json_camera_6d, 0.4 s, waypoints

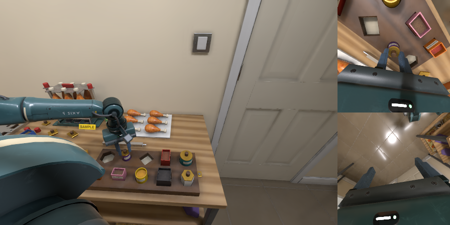R 499 196 56, 0 82 57, -83 -32 46, 110. L -186 159 560, 0 83 56, -89 26 -37, 29. Base. Head 34 34. Camera 524, 0 -82 -57
{"right": {"position": [0.499, 0.196, 0.056], "rotation": [-0.565, 0.468, -0.680, -0.825, -0.320, 0.465], "gripper": 0.110}, "left": {"position": [-0.186, 0.159, 0.560], "rotation": [0.451, 0.499, -0.740, -0.893, 0.256, -0.371], "gripper": 0.029}, "base": [0.000, 0.000, 0.000], "head": [0.599, 0.602]}

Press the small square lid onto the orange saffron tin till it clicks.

{"right": {"position": [0.499, 0.196, 0.056], "rotation": [-0.565, 0.468, -0.680, -0.825, -0.320, 0.465], "gripper": 0.110}, "left": {"position": [-0.201, 0.127, 0.547], "rotation": [0.462, 0.495, -0.736, -0.887, 0.262, -0.381], "gripper": 0.029}, "base": [0.000, 0.000, 0.000], "head": [0.599, 0.602]}
